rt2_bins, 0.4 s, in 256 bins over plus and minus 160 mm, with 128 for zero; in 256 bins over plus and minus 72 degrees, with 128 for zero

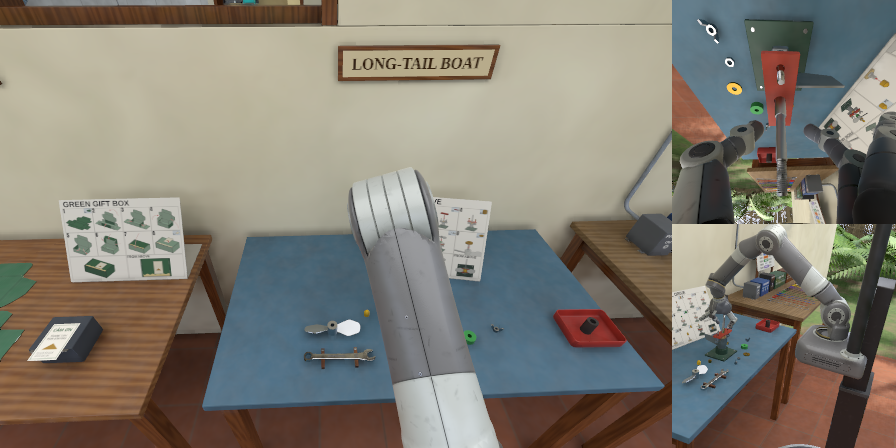R 652 -151 180, 5 -46 -89, 100 0 6, 54, tips 0 -40 176, 30 122 159, 0 38 178, -30 123 158. Base. Camera 26 154 927, 78 -2 -63, -3 -100 0

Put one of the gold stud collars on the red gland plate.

0 128 128 128 129 128 127 160 128 125 129 128 128 128 128 131 129 128 128 128 128 128 128
